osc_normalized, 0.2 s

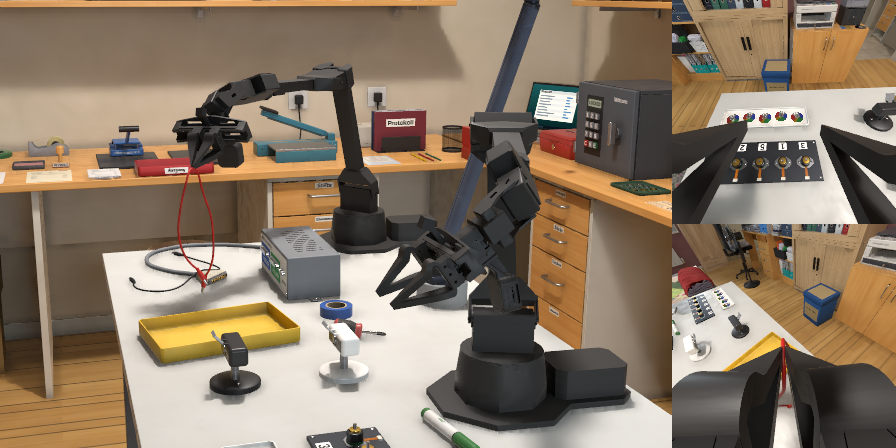R 473 -35 286, 40 72 -56, 86 -51 -5, 2. L 269 620 225, 82 6 -57, 2 -100 -7, 66. Camera 574 1734 600, -20 -95 -24, -98 20 0

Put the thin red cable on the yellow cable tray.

[0.025, 0.283, 0.016, 0.082, -0.072, 0.057, 1.00, 0.000, 0.000, 0.000, 0.000, 0.000, 0.000, -1.00]
